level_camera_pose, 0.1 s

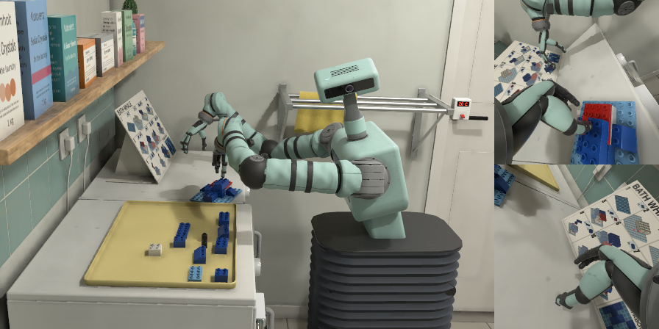R -183 601 2106, 1 100 0, -85 1 -53, 64, tips 13 1 104, 18 78 105, 3 78 105. L -72 602 1834, 0 100 1, 44 1 -90, 22, tips 13 -16 105, 13 -64 105, 5 -36 62. Base. Camera 1527, 1 30 95, 100 -4 0
R454650777501600500415501447064t500500500i500500500m500500500 L482651708500600501544501410022t500500500i500500500m500500500 B500500500

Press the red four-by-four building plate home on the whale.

Rt499500500 L482652708500600500544500410022i500499500
